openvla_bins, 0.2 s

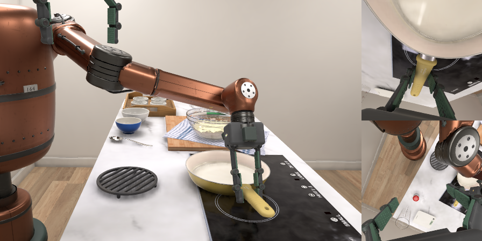R -200 -157 660, -4 96 28, 66 -18 73, 138. L 173 186 821, 4 97 -24, 99 0 15, 37. Camera 450, 4 -96 -27

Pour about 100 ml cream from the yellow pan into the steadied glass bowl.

128 128 128 128 128 128 255 110 127 128 127 152 135 0
